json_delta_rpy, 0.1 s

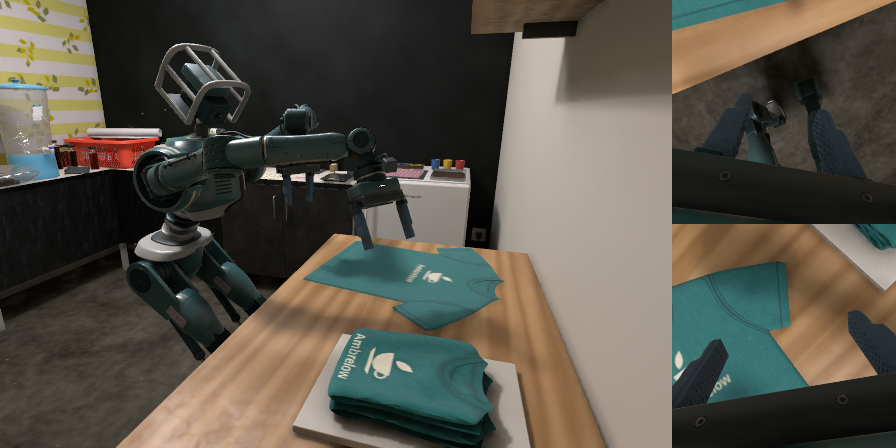R 691 -345 957, 38 -27 -89, -59 -81 0, 110. L 406 -128 973, 0 0 -100, -59 -81 0, 56. Base. Camera 804 -1128 1223, -27 92 -29, 96 28 0

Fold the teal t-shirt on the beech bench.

{"base": {"forward": 0.4, "left": -0.4, "turn_left": 0.2}}
